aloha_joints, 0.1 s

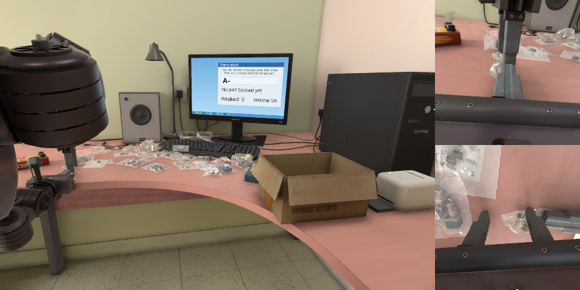R joints 105 -21 -145 39 -54 53 57, 618 42 16, 1 0 -100, -97 -26 -1, 53. L joints 20 16 -73 96 73 -24 -170, 556 34 12, 100 6 -3, 6 -100 1, 0. Torso joints 538. Camera -236 -384 321, 96 -10 -26, -10 -99 1
[0.354, 0.272, -1.281, 1.677, 1.282, -0.419, -2.974, 0.00, 1.834, -0.359, -2.533, 0.689, -0.936, 0.926, 0.987, 0.48, 0.538]

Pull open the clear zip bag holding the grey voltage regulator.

[0.353, 0.272, -1.280, 1.676, 1.281, -0.423, -2.974, 0.00, 1.834, -0.359, -2.534, 0.688, -0.935, 0.926, 0.987, 0.48, 0.538]
